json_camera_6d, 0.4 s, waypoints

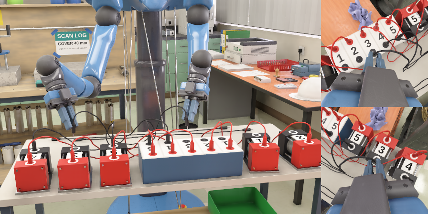R -295 59 1166, 41 90 -17, -69 18 -70, 13. L 96 37 1219, -24 93 -26, -87 -9 49, 13. Base. Camera 1399, -1 -96 -29
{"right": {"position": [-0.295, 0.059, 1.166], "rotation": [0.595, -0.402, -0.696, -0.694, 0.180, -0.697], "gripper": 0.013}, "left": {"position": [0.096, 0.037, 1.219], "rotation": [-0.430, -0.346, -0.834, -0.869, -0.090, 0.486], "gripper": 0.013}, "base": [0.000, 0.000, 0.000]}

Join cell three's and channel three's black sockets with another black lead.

{"right": {"position": [-0.291, 0.083, 1.162], "rotation": [0.520, -0.457, -0.722, -0.725, 0.211, -0.656], "gripper": 0.000}, "left": {"position": [0.094, 0.062, 1.213], "rotation": [-0.352, -0.406, -0.843, -0.895, -0.118, 0.431], "gripper": 0.000}, "base": [0.000, 0.000, 0.000]}
